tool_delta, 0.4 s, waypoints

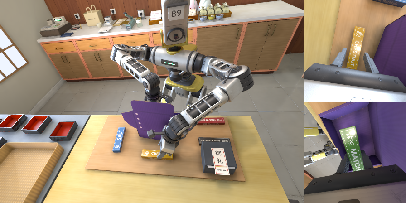R -57 581 535, -1 100 -1, -34 -1 -94, 35. L -48 633 357, -41 91 6, 13 0 99, 52. Base. Camera 700, -9 67 73, 99 13 0

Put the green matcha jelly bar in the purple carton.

R519502503501501491498 L502500501500500500500 B500500500
